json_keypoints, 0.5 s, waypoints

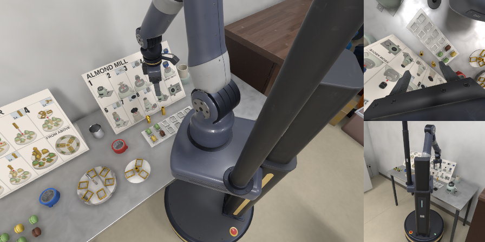R 320 -152 204, 0 -1 -100, -40 91 -1, 75. Base. Camera 30 398 747, 20 -58 -79, -96 -29 -2
{"arm": {"points": [320.3, -150.6, 324.3, 339.3, -195.5, 204.7, 300.7, -108.3, 203.9]}, "base": [0.0, 0.0, 0.000]}

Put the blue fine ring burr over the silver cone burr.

{"arm": {"points": [444.9, 4.7, 309.8, 484.9, -21.4, 189.9, 404.1, 29.3, 189.8]}}
